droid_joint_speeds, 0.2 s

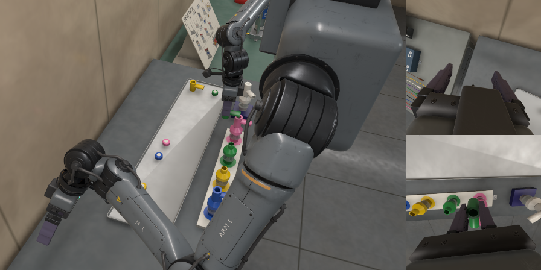R joints 66 79 -115 134 -54 -35 -53, 205 -333 177, 0 0 -100, 13 -99 0, 28. L joints 12 29 -34 106 32 -95 8, 502 298 221, 33 35 -88, 16 -94 -31, 94. Torso joints 651. Base. Camera 100 701 1010, 12 -72 -68, -96 -25 9

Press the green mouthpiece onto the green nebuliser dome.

[-0.03, -0.64, -0.23, 0.35, -0.23, -0.54, 0.93, 1.00, 0.00, 0.00, 0.00, -0.01, 0.00, 0.01, 0.00, 0.00, 0.002, 0.000, 0.000, 0.00]
